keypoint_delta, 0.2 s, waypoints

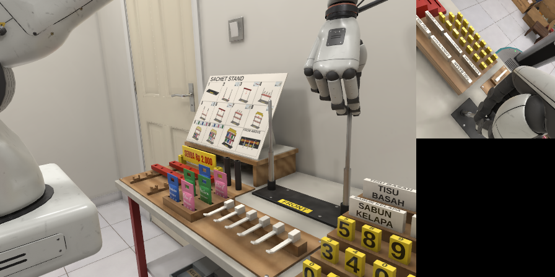R 319 106 682, 28 90 33, -55 43 -72, 0, tips 23 60 175, 32 71 176, 8 67 173, -15 61 79, -31 60 72. Base. Camera 376, -1 22 97, 100 7 0

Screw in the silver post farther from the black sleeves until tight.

R484499514531500456520500470t502526489i498491496m500494496r500500500l501500500
